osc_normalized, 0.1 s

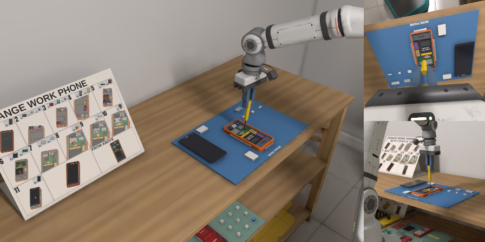R 587 -47 139, 0 0 -100, 38 93 0, 13. Camera 306 948 775, 39 -72 -58, -88 -47 0

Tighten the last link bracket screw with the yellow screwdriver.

[-0.001, 0.004, 0.000, 0.001, -0.005, -0.325, 0.88]
